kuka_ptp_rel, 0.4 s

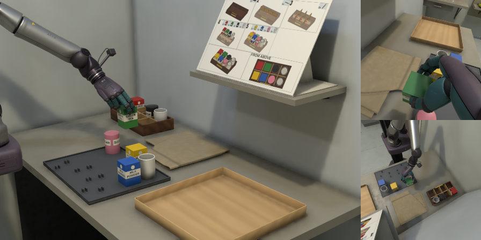R joints -57 30 -60 111 -26 35 127, 541 -61 179, 47 -2 -88, -5 -100 0, 49, tips 15 15 125, 24 79 125, 6 79 125, -10 42 56, -22 42 51. Torso joints 630. Base. Camera -342 -1607 717, 56 77 -32, 81 -59 -2

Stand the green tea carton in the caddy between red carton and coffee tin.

PTP_REL {A1 5.65, A2 0.49, A3 8.54, A4 -4.47, A5 -0.08, A6 -7.60, A7 -10.36}
GRIP(34.2)
